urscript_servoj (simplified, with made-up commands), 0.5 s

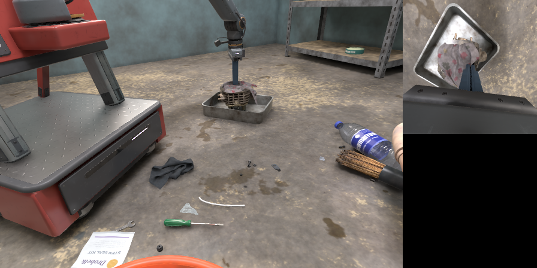R joints -70 72 62 0 45 -135, 450 698 137, 0 1 -100, -41 91 1, 2. Torso joints 102. Camera 781 -487 509, -36 80 -47, 92 38 -7
servoj([-1.2131, 1.2564, 1.0851, 0.0074, 0.7920, -2.3585])
rq_move(251)
set_torso([0.102])

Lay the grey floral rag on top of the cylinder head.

servoj([-1.2132, 1.2552, 1.0855, 0.0074, 0.7929, -2.3584])
rq_move(203)
